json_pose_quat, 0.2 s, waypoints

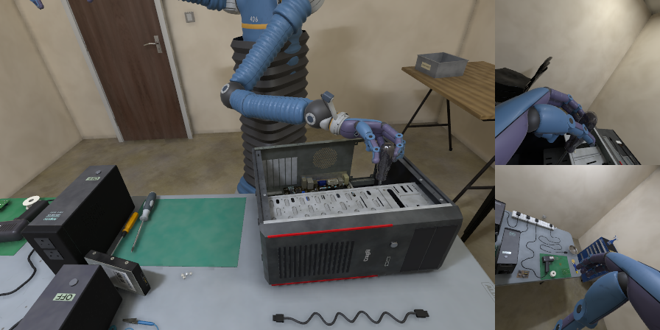R 870 12 627, 0 0 -100, 100 0 0, 116, tips 15 -27 139, 23 111 142, 6 111 142, -11 112 137. L 493 879 246, 59 77 -24, 78 -62 -7, 29, tips 14 -19 145, 24 -63 142, 6 -62 141, -10 -36 58. Camera 1057 1096 598, -50 -67 -55, -76 64 -9
{"right": {"position": [0.870, 0.012, 0.627], "rotation": [0.000, -0.707, -0.707, 0.002], "gripper": 0.116, "thumb": [0.015, -0.027, 0.139], "index": [0.023, 0.111, 0.142], "middle": [0.006, 0.111, 0.142], "ring": [-0.011, 0.112, 0.137]}, "left": {"position": [0.493, 0.879, 0.246], "rotation": [0.291, -0.719, -0.323, -0.542], "gripper": 0.029, "thumb": [0.014, -0.019, 0.145], "index": [0.024, -0.063, 0.142], "middle": [0.006, -0.062, 0.141], "ring": [-0.010, -0.036, 0.058]}}

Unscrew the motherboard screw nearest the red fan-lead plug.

{"right": {"rotation": [0.000, -0.707, -0.707, 0.001]}, "left": {"position": [0.492, 0.880, 0.246], "rotation": [0.235, -0.747, -0.247, -0.570], "gripper": 0.013, "thumb": [0.016, -0.040, 0.145], "index": [0.022, -0.050, 0.137], "middle": [0.006, -0.049, 0.135]}}
